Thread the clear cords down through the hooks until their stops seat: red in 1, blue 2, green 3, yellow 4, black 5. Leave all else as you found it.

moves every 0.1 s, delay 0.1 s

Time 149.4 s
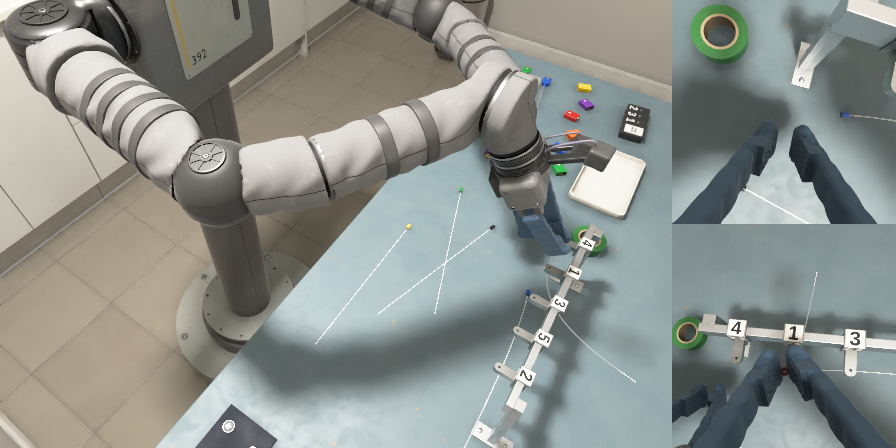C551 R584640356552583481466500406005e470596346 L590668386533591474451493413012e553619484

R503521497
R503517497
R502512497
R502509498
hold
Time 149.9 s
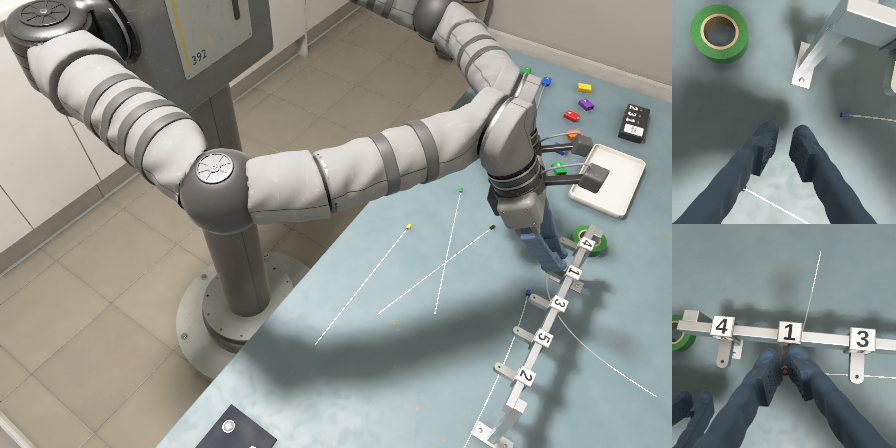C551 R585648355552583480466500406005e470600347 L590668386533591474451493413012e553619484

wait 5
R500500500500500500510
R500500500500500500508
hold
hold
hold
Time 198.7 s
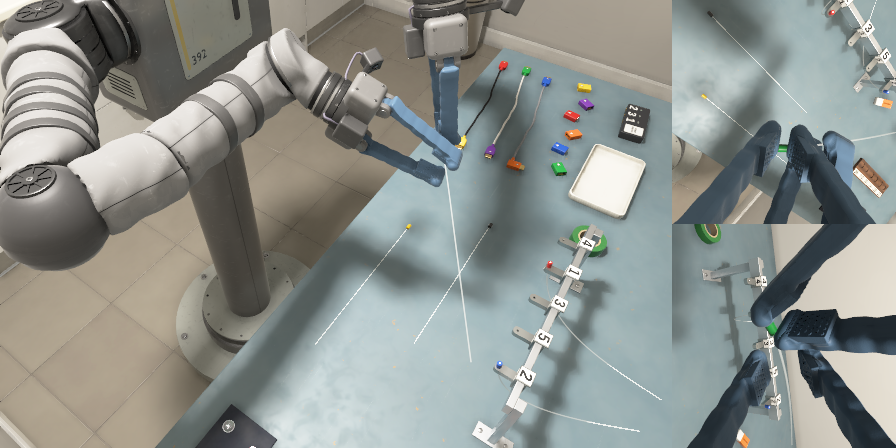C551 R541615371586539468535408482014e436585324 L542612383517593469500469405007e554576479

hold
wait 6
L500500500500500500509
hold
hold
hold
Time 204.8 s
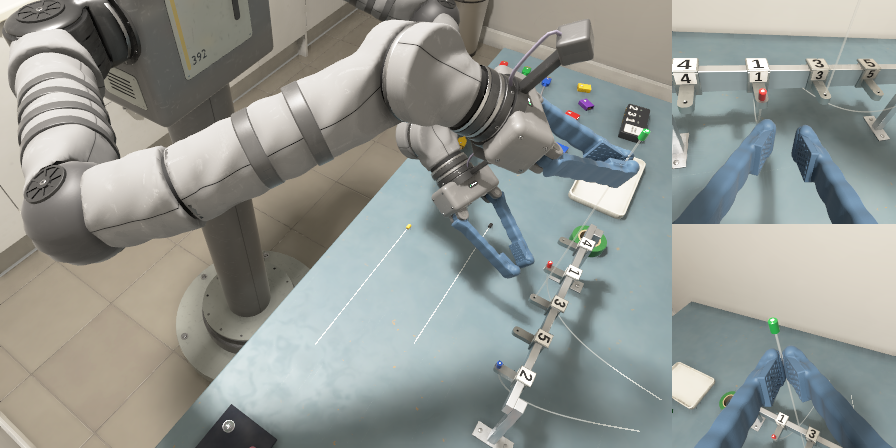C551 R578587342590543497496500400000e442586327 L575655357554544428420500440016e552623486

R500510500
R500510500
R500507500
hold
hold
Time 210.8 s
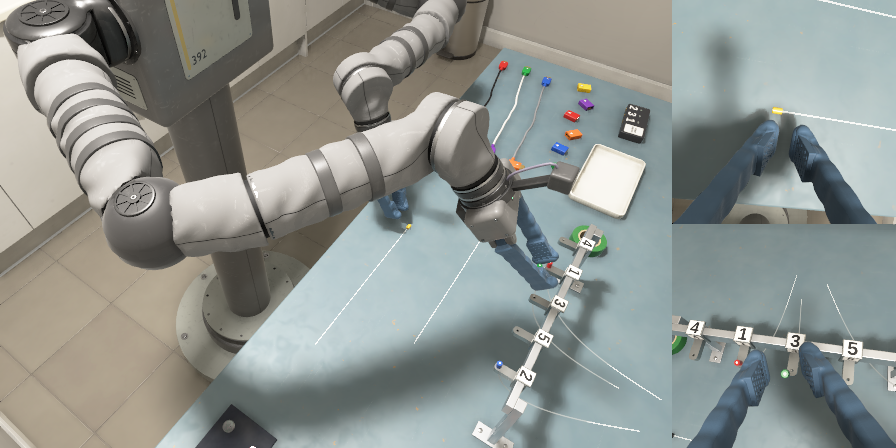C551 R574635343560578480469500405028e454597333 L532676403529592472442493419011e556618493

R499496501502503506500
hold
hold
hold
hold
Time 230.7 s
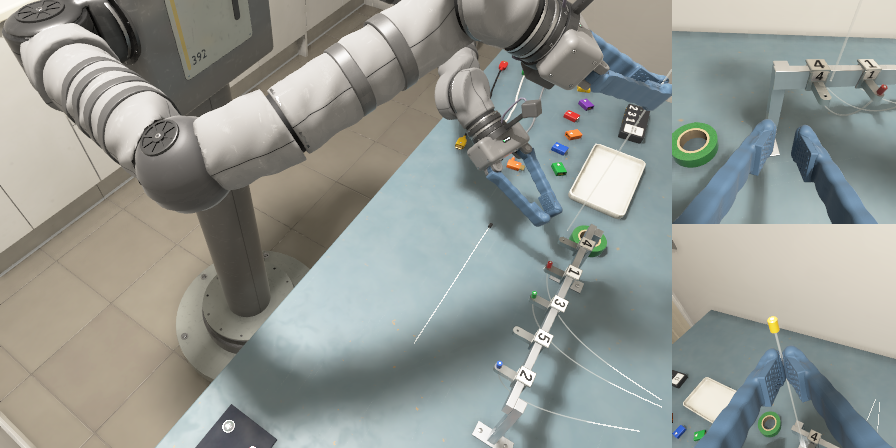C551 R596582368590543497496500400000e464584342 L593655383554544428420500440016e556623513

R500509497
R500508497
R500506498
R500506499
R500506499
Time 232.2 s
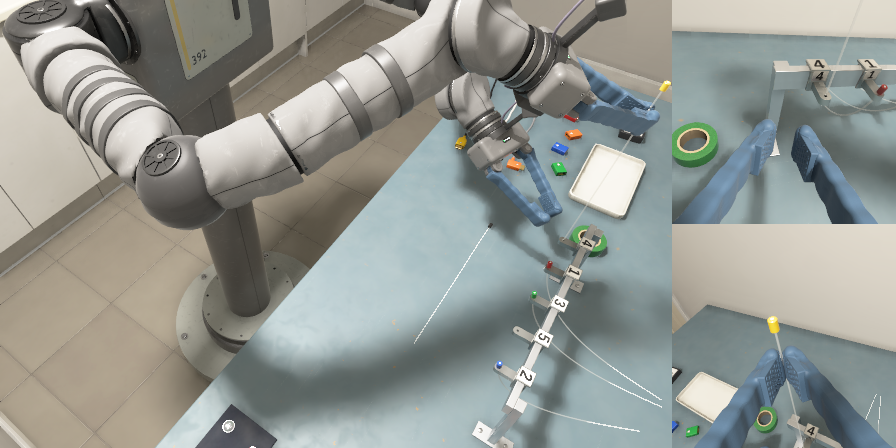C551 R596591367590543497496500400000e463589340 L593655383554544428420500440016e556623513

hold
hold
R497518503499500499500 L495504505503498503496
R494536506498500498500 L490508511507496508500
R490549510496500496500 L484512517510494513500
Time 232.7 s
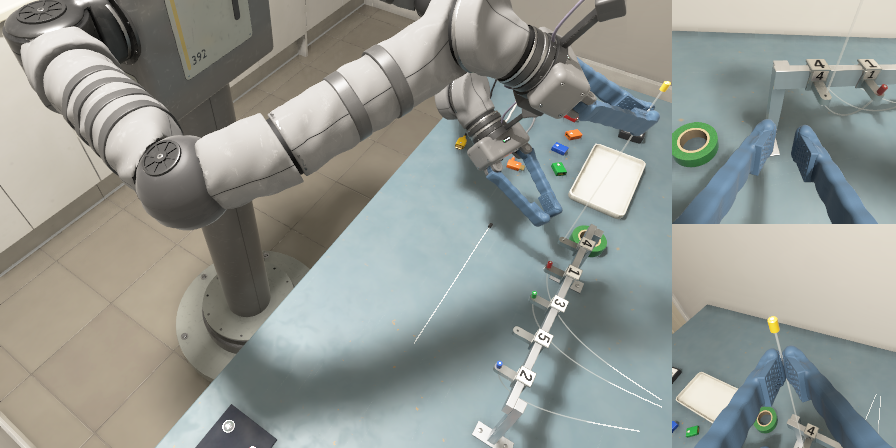C551 R596591368591542497496500400000e463590340 L593656383554545429420499439016e556623513

R487549513494500494500 L481515520513492516500
R486546516492500493500 L477518523515492518500
R486543516491500492500 L476518523516491518500
R489539513492500492500 L476520524516491519500
R492536509493500493500 L476521525516491519500
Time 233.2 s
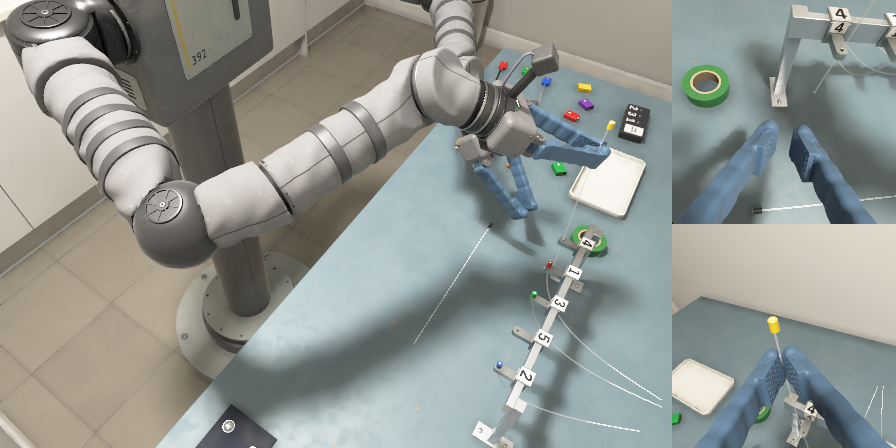C551 R591610373593535493496492400000e459605337 L585662391549566443428494431012e558618512

R497533502 L475524525516491519500
R501531498 L475526525515491519500
R504529495e496521504 L477527522514492517500
R505530494 L481524519512493514500
R506530494 L488516512508496509500
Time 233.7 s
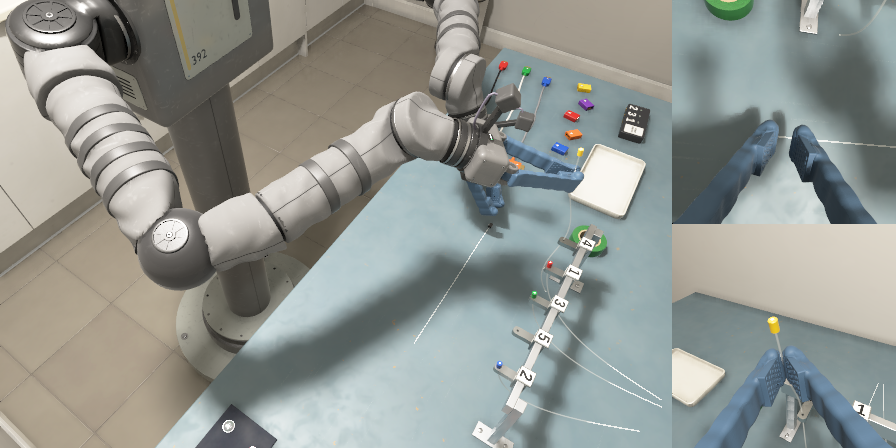C551 R589624374595529491495486401000e456616338 L575671401535587465439493421012e559614508

R506530494
R506529493 L497503502
R506529492
R506528492 L500501500
R505527494
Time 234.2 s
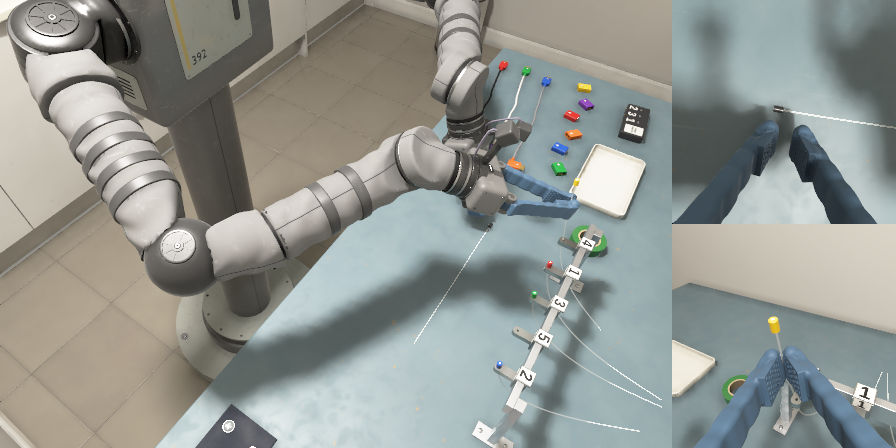C551 R592636371595529491495486401000e455623340 L572675405529592472442493419012e559614506

R504523495
R503520497
R502513498
hold
hold
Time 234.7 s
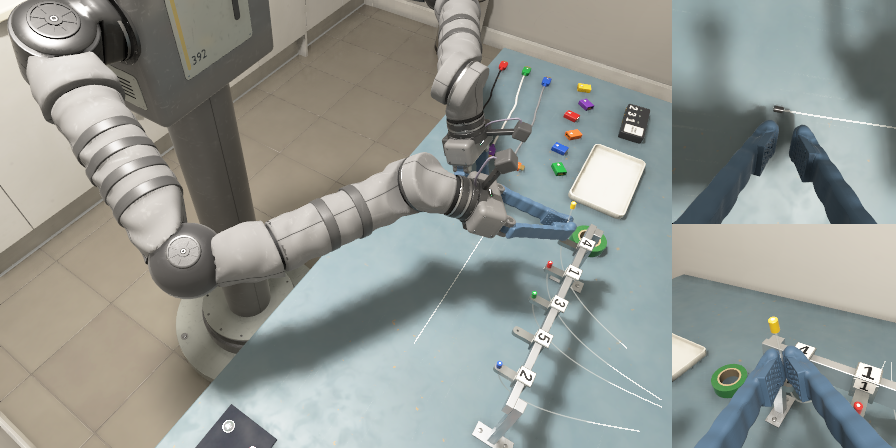C551 R594645369595529491495486401000e455627342 L572676405529592472442494419012e559614506

hold
hold
hold
hold
hold
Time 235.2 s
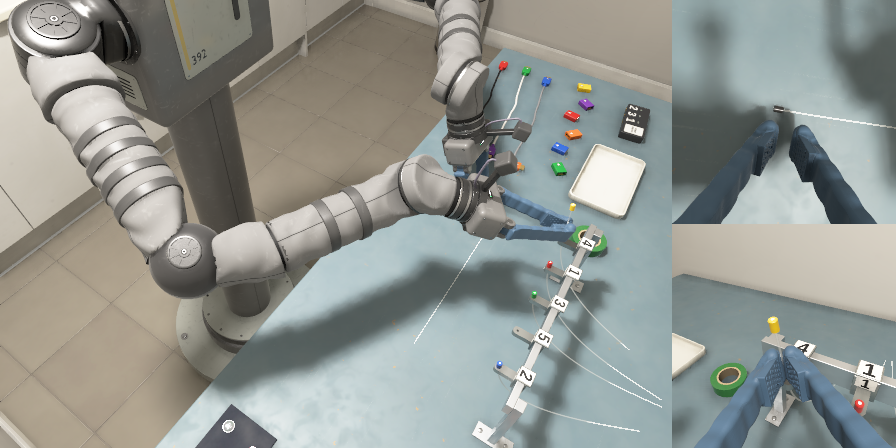C551 R594646369595529491495486401000e455628342 L572676405529592472442494419012e559614506

hold
hold
hold
R500500500500500500528
hold
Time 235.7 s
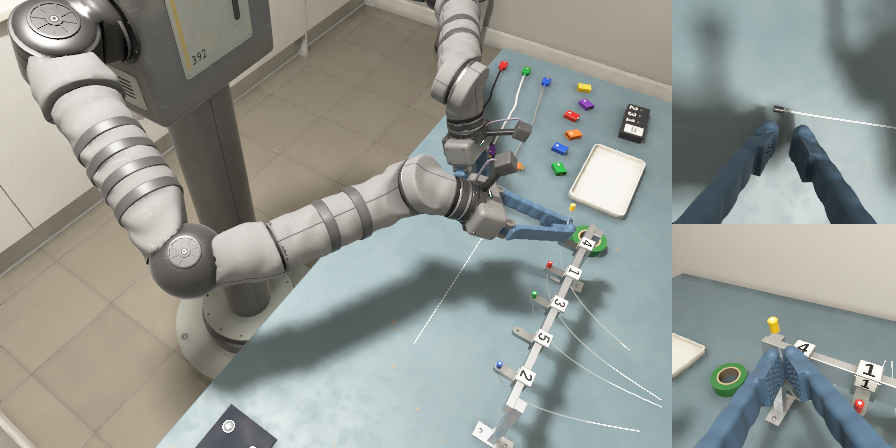C551 R594646369595529491495486401000e455628342 L572676405529592472442494419012e559614506

hold
hold
hold
hold
hold
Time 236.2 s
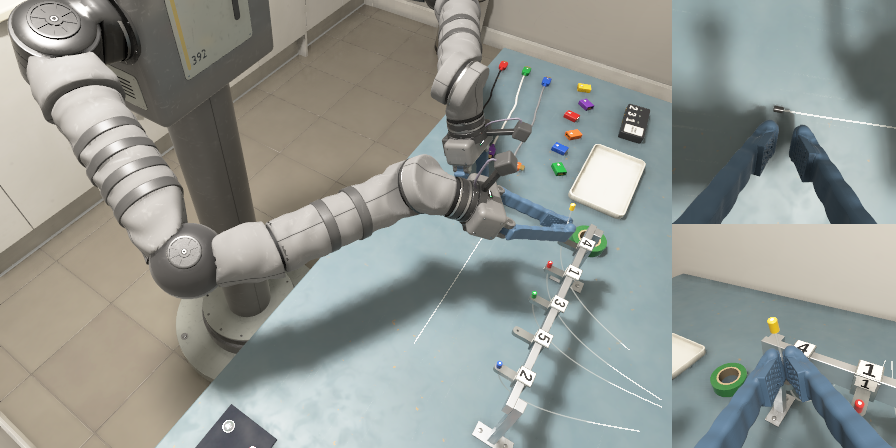C551 R594646369595529491495486401000e455628342 L572676405529592472442494419012e559614506

hold
hold
hold
hold
R500497500502502504500
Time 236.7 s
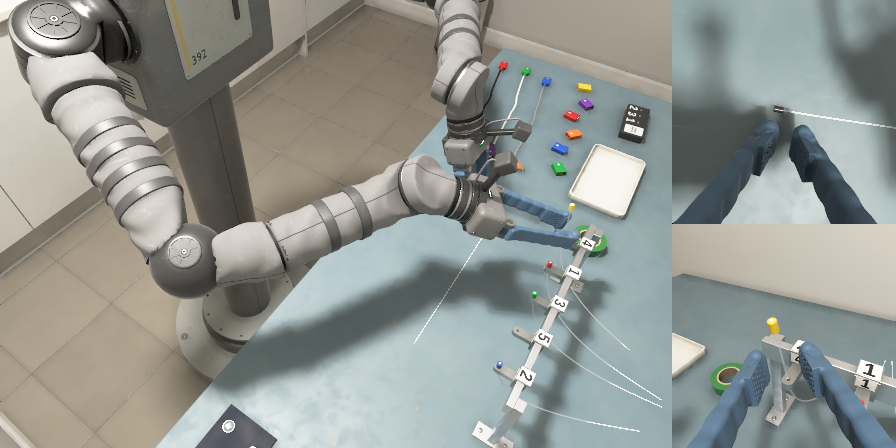C551 R594646369595529491495486401028e455628342 L572676405529592472442494419012e559614506

R500493500504505510500
R500488500507509517500
R499485501509511522500
R499484501510513526500
R498483502510513527500
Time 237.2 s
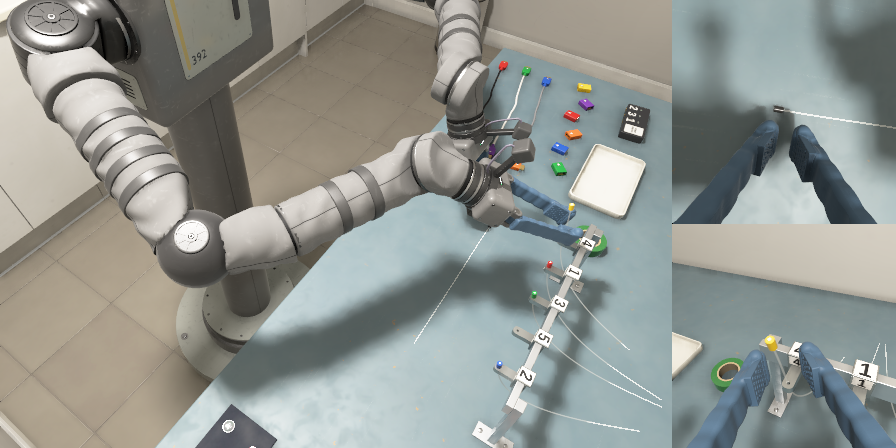C551 R594643369589543486489492401028e460620343 L572676405529592472442494419012e559614506

R497483503511514528500
R497483503511514528500
R497484504510513525500
R497486504508510521500
R497490503506507514500
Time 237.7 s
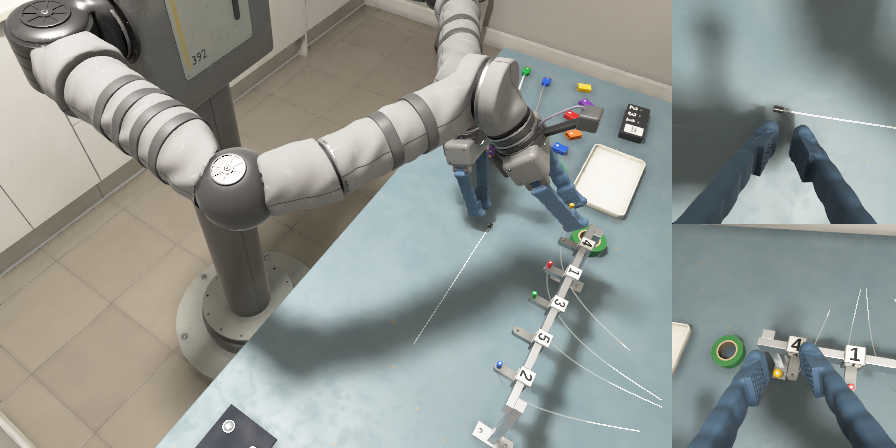C551 R593636369564574480472499404028e475602352 L572676405529592472442494419012e559614506

R498494502503504508500
hold
R500500500
hold
hold
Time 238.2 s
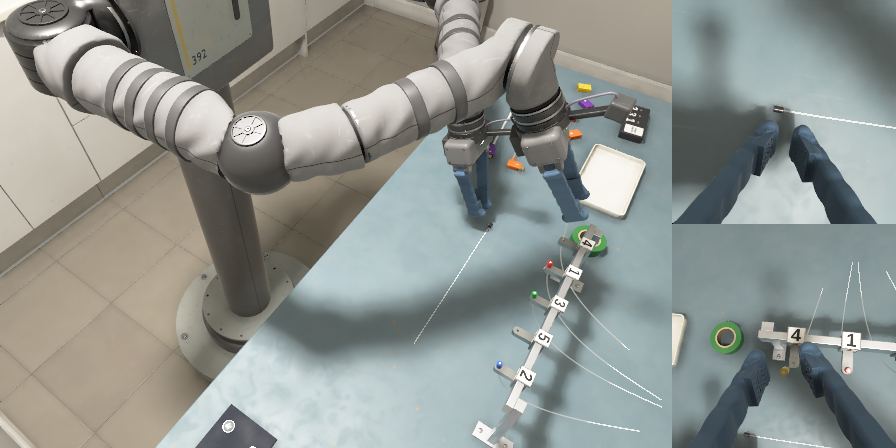C551 R592634370553583481466500406028e480596359 L572676405529592472442494419012e559614506

hold
hold
hold
hold
hold
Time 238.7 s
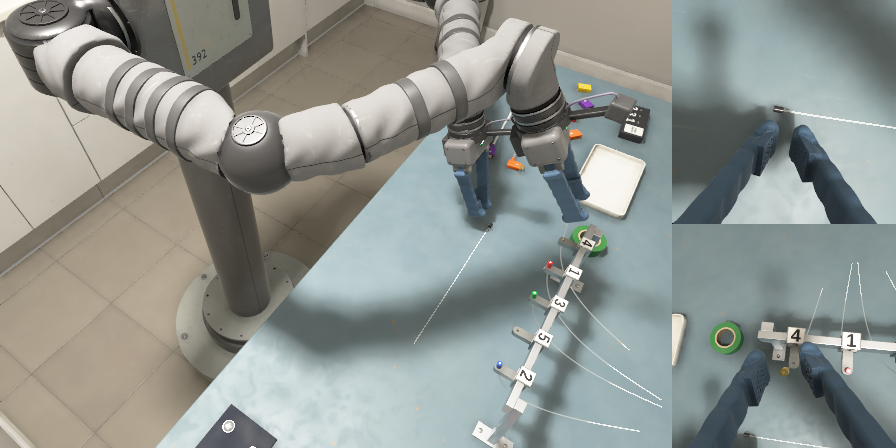C551 R592634370552583481466500406028e480596359 L572676405529592472442493419012e559614506

hold
hold
hold
hold
hold
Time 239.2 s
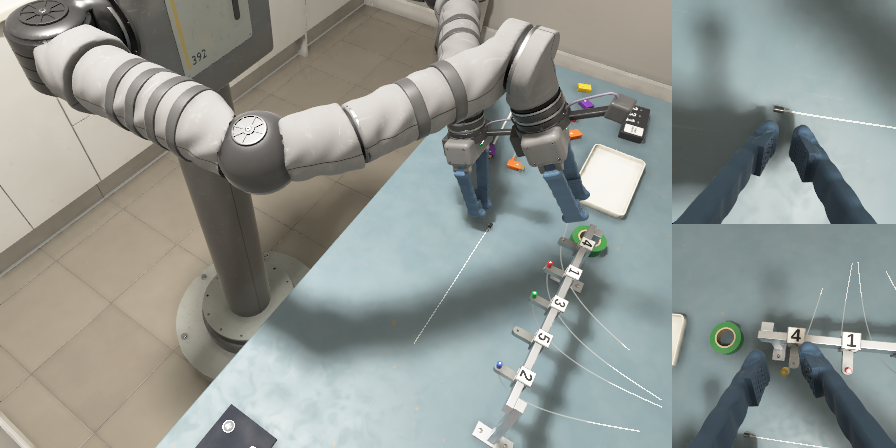C551 R592634370553583481466500406028e480596359 L572676405529592472442494419012e559614506

R500500500500500500472
hold
hold
hold
hold
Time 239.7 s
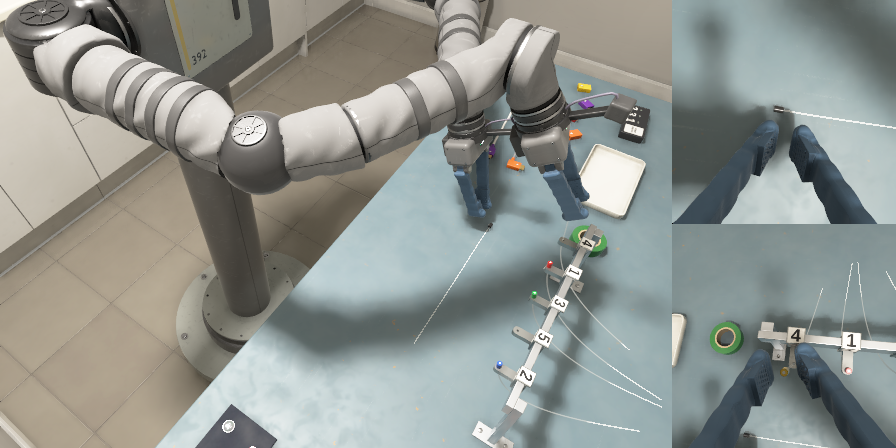C551 R592634370553583481466500406010e480596359 L572676405529592472442494419012e559614506

hold
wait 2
R501506499 L509504496502500503500
R501513498 L517509492504500506500
R502521497 L522512489505500508500
R503526496 L520512490505500508500
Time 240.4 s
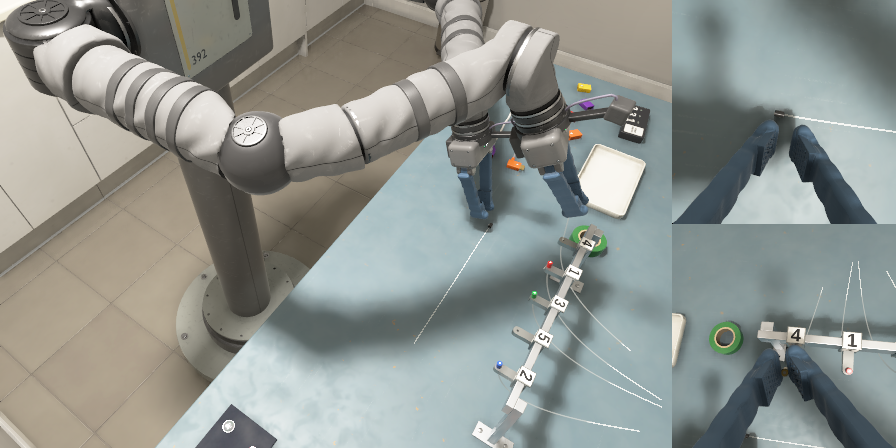C551 R593635370552583481466500406005e480597359 L574677404527593474442493419012e559614504

R503526497 L514510493
R503525497 L508510496
R503521497 L503510499
R503517497 L500510500
R503513497 L500510500
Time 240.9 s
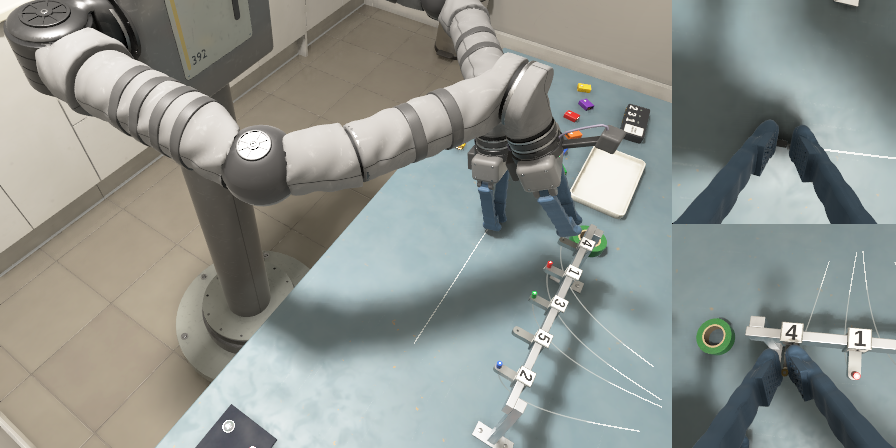C551 R594645369552583481466500406005e480602359 L580681401520596478443493418012e558615498

R502510498 L500510500
L500508500
hold
hold
hold
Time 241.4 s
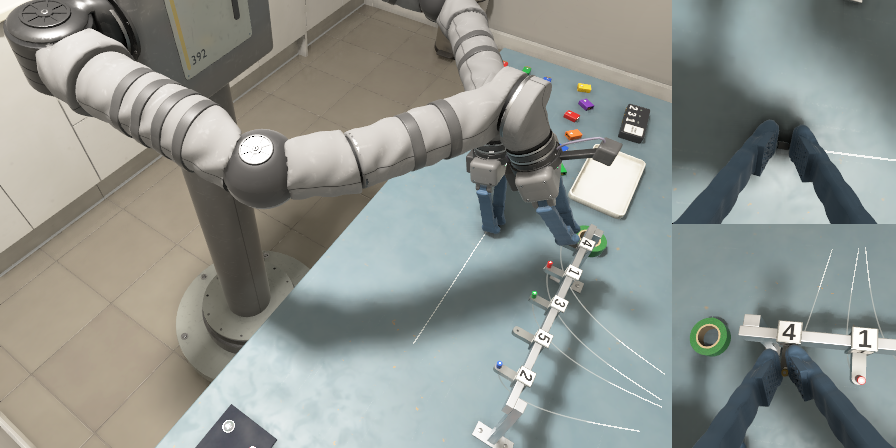C551 R594649368553583481466500406005e480604360 L580683401520595478443493418011e557616498

hold
hold
R501501499
hold
hold
R501501499501500500510 L500508500500500500497
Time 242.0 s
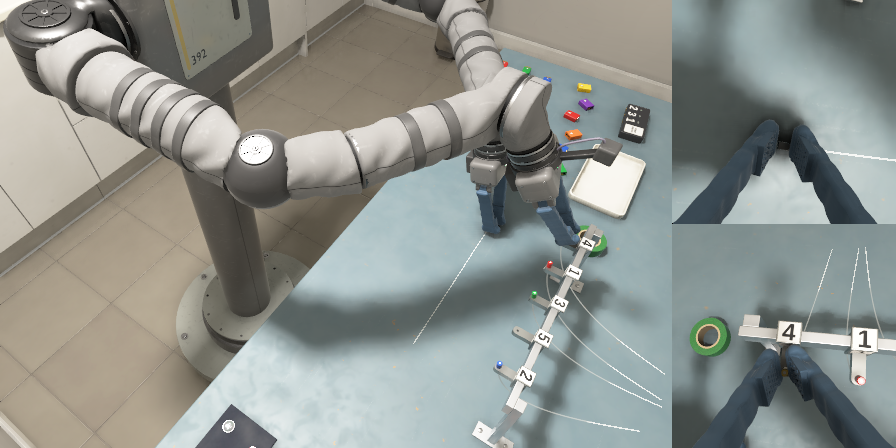C551 R594649368553583481466500406005e480604360 L580683401520595478443493418011e557616498

R501501499500500500508
hold
hold
hold
L499507499499500501497
hold
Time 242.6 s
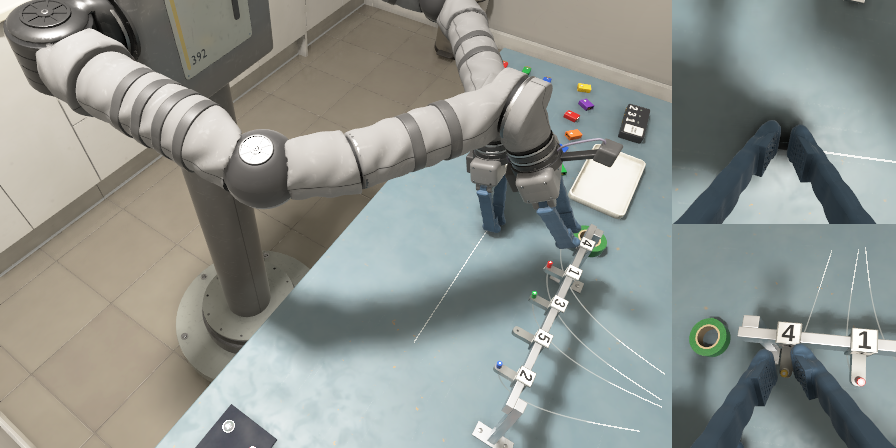C551 R595649368553583481466500406014e480604360 L580683401521595478443494418008e557616498

hold
R500499499
R500492498
R500484497
R499483494
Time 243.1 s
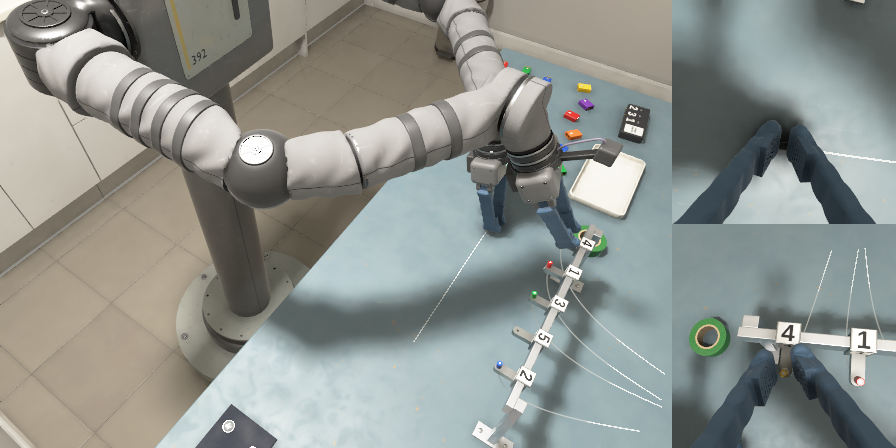C551 R594649368553583481466500406014e480604360 L580683401520595478443493418007e557616498

R497489491
R497498491
R499503494
R501507497
R501509498
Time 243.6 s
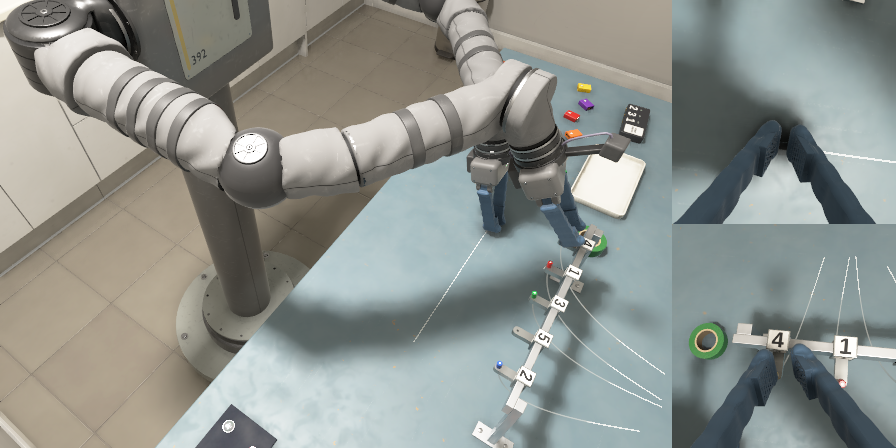C551 R594644365553583481466500406014e479602358 L580683401520595478443493418007e557616498

R501508499
R500504500
R498495501
R496485503500500499500
R492475507499497494500
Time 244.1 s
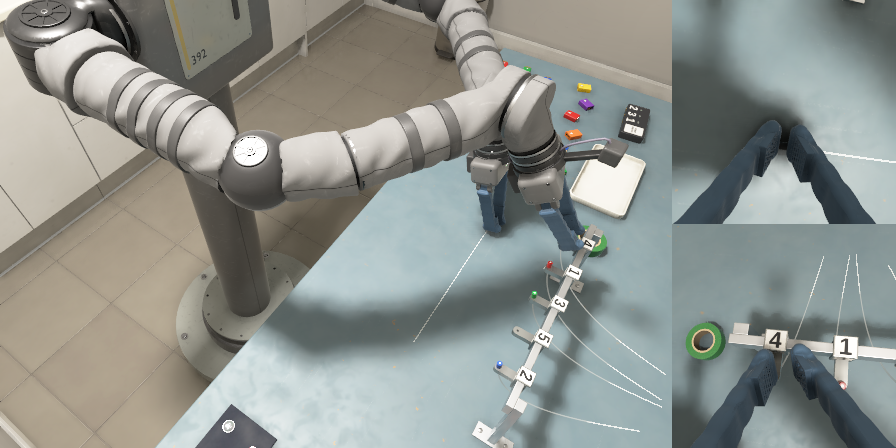C551 R594646365553583481466500406014e479603358 L580683401520595478443493418007e557616498

R487472510498494490500
R488481509499494490500
R493490505
hold
hold
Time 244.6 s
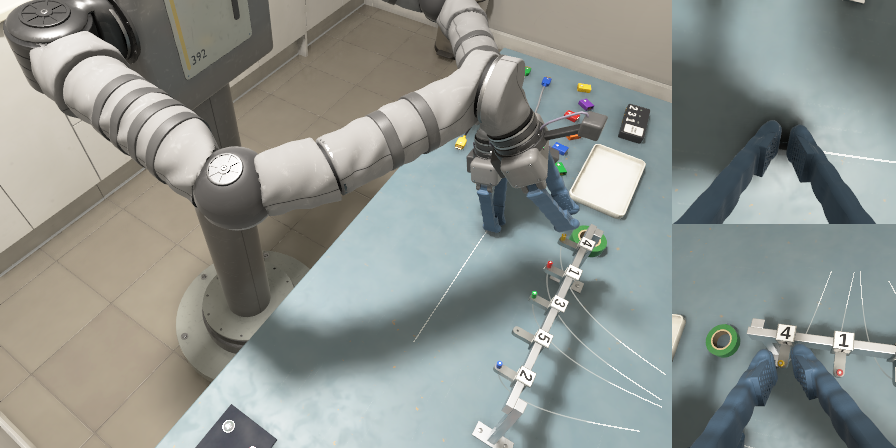C551 R590637368562577483471502404014e473603350 L580683401520595478443493418007e557616498

hold
R490496499493496501526 L498498499
R479491499487493502500 L498487499499500502500
R465485498479488502500 L497466498496500506500
R458482497474486503500 L496445497493499510500
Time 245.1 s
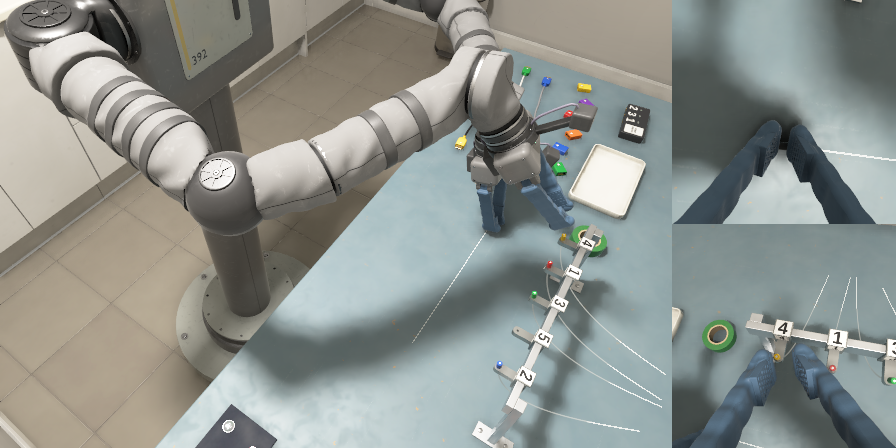C551 R586636368562575479476494403025e471602348 L580681401519596478443492418007e557616498

R455481498471484503500 L491434496493496511500
R454480497470483504500 L485431494493492510500
R454480497470483504500 L479431491495489508500
R455480497470483504500 L477431490495487507500
R456481498470483504500 L475433489496486506500
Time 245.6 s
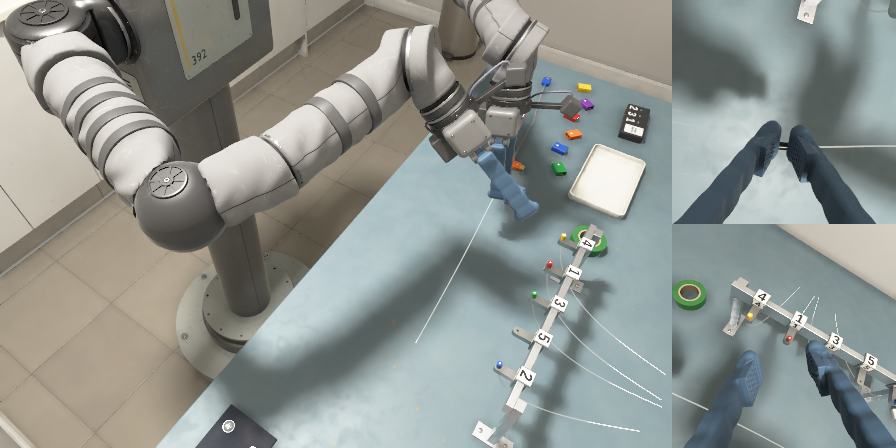C551 R568627367566566465498455411040e461597338 L575655398509595469452477415007e560605501

R457481498469483504500 L473434488497486505500
R457480498469483504500 L469437485497485505500
R456480498469483504500 L465440482497485504500
R456480498470484503500 L460446478498484503500
R455480499470484503500 L454452474498484502500
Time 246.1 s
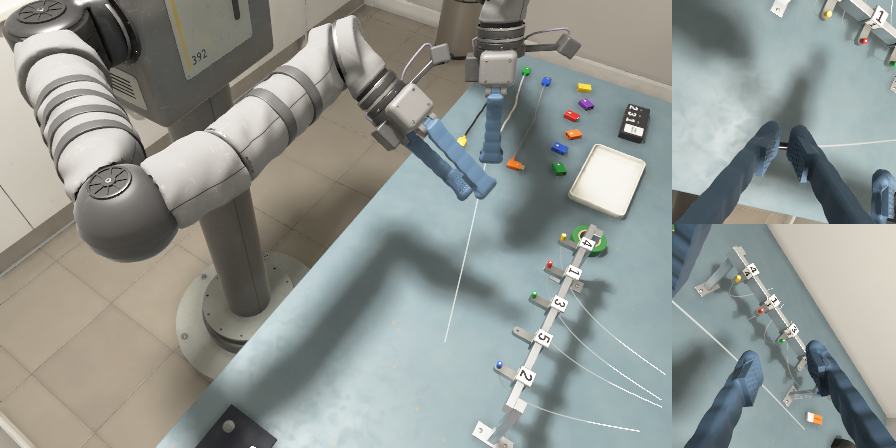C551 R550619366573552456520422441040e450591331 L563629393510594466473470409007e560588497

R454479499470484503500 L449461469499484502500
R456478498470484504500 L447469468500485501500
R467480497473485503500 L453477471500487501500
R481483495478488503500 L463484477500490500500
R493489496486492502500 L478491486
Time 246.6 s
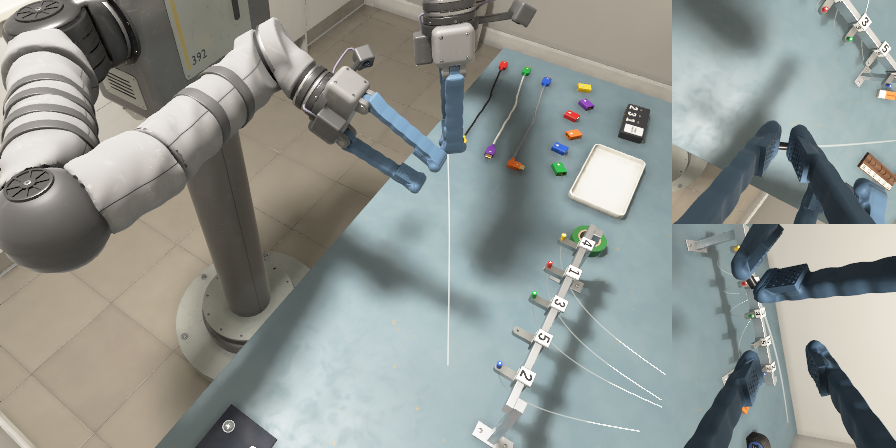C551 R533611365582537456532407483040e436585324 L542614381515593468493469405007e554571482

L489495493500497500500
hold
hold
hold
hold
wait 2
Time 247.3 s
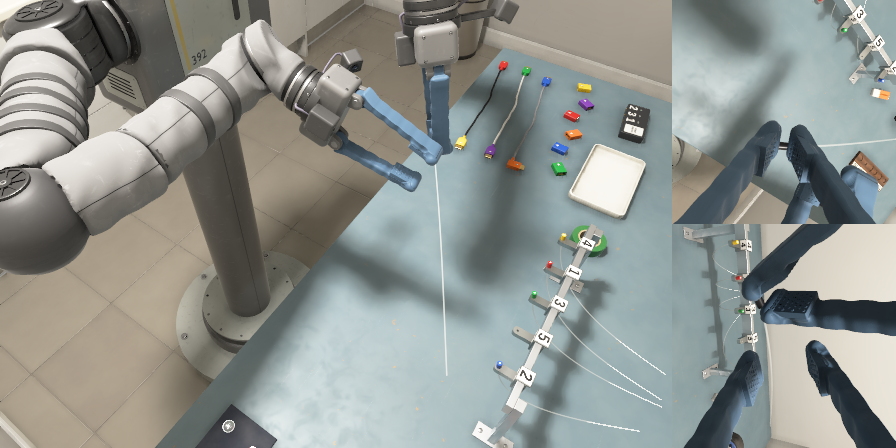C551 R532609365584534457534406493040e432584323 L538612378517593469497469405007e551567477

hold
hold
hold
hold
hold
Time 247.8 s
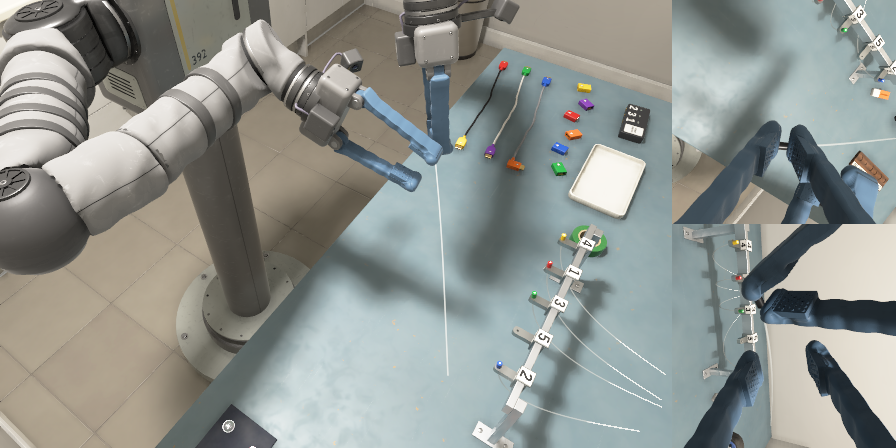C551 R532609365584534457534406493040e432584323 L538612378517593469497469405007e551567477

hold
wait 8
R505508503506499499500
R511515505510498499500
R516518505511498499500
R517513503
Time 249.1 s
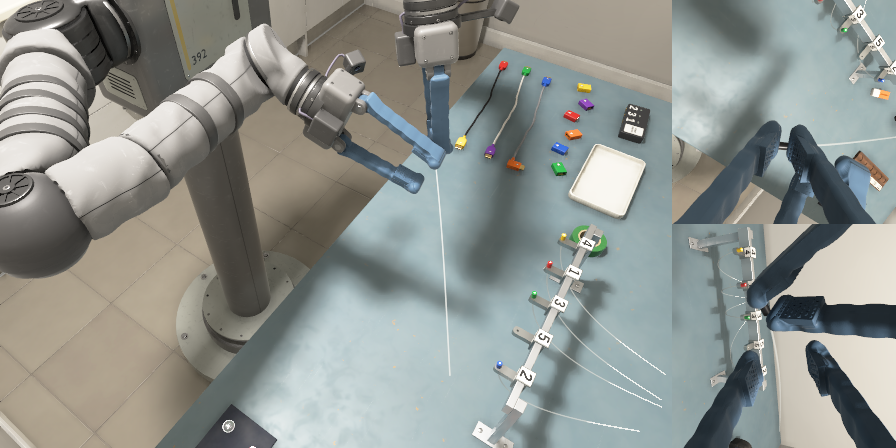C551 R534612366584536460534407487040e432586323 L538612378517593469497469405007e551567477

R513508502
hold
hold
hold
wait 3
R499499500
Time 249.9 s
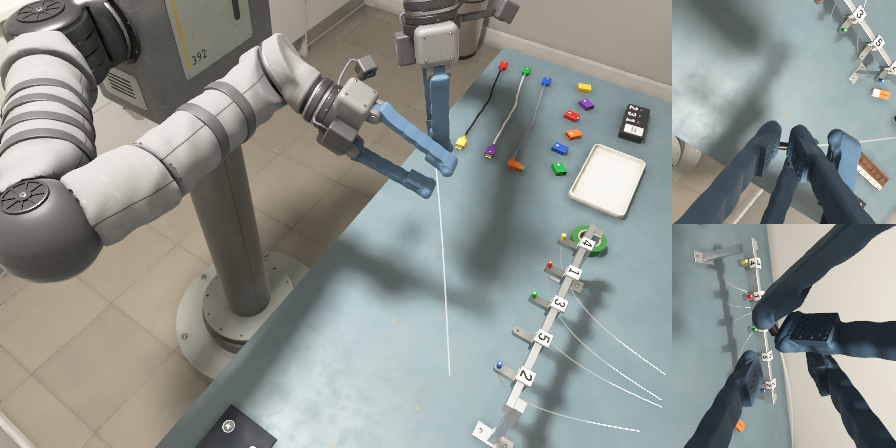C551 R538614366585537462534407483040e434588323 L538612378517593469497469405007e551567477

hold
hold
hold
hold
hold
hold
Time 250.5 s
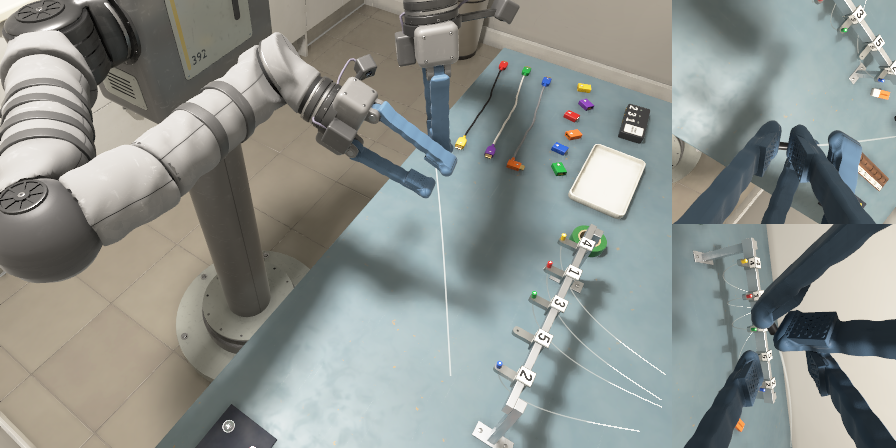C551 R538614366585537462533407483040e434588323 L538612378517593469497469405007e551567477

R500500500500500500460
hold
hold
hold
hold
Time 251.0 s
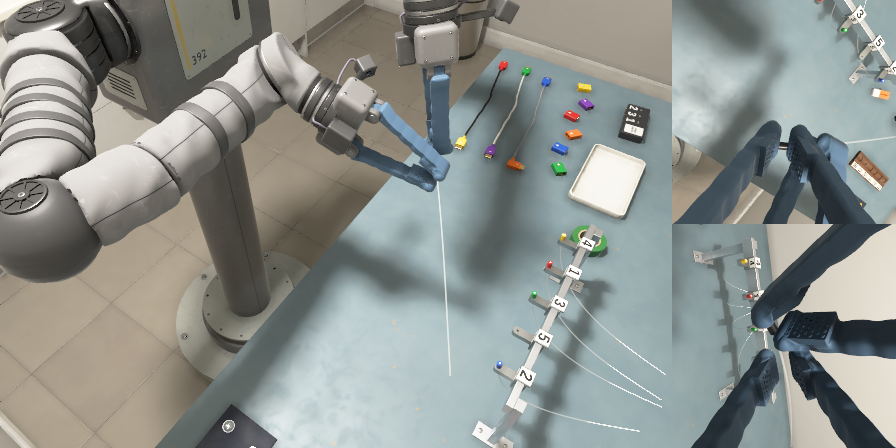C551 R538614366585537462533407483000e434588323 L538612378517593469497469405007e551567477

hold
hold
hold
hold
hold
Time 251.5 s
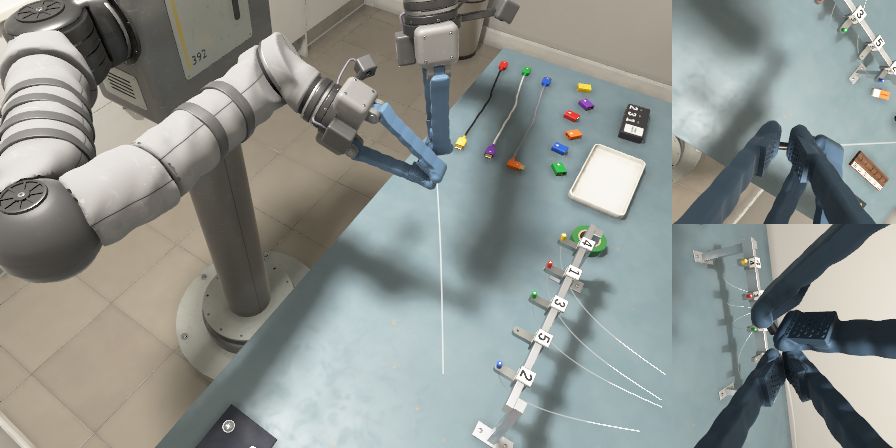C551 R538614366585537462533407483000e434588323 L538612378517593469497469405007e551567477

hold
L500500500500500500509
hold
hold
hold
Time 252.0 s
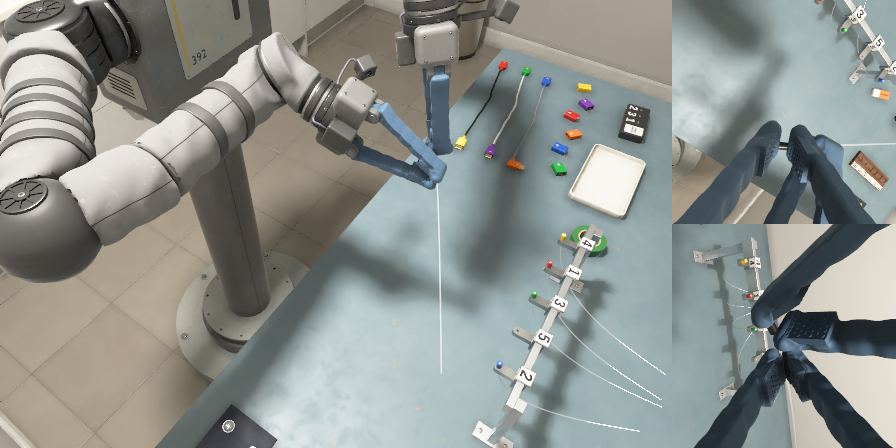C551 R538614366585537462533407483000e434588323 L538612378517593469497469405007e551567477

hold
hold
hold
hold
hold
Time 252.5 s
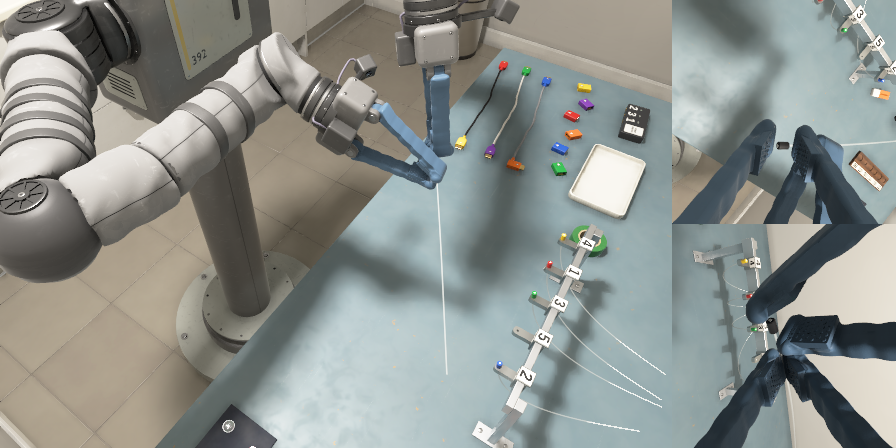C551 R538614366585537462533407483000e434588323 L538612378517593469497469405016e551567477

L499493503
R501499500 L499486508500501499500
R504490495505501499500 L505482523499506495500
R509478489511503498500 L512485535498511489500
R514466482519504497500 L519499530496518484500
